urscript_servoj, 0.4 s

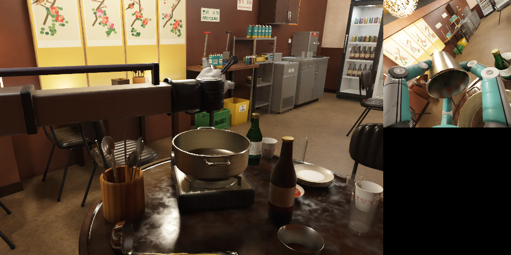R joints -70 224 244 89 -61 70, 201 1039 376, -65 76 -1, 27 21 -94, 54, tips 0 -39 146, 27 18 145, -28 17 145. Torso joints 645. Camera 821 360 513, -69 66 -31, 69 73 0
servoj([-1.2198, 0.224, 0.244, 1.5566, -1.0637, 1.2287])
rq_move(158)
set_thumb([0.000, -0.039, 0.146])
set_index([0.027, 0.018, 0.145])
set_middle([-0.028, 0.017, 0.145])
set_torso([0.645])

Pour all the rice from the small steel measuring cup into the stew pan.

servoj([-1.2399, 0.215, 0.235, 1.3383, -0.9526, 1.1085])
rq_move(184)
set_thumb([0.000, -0.007, 0.133])
set_index([-0.005, -0.003, 0.126])
set_middle([0.005, -0.003, 0.125])
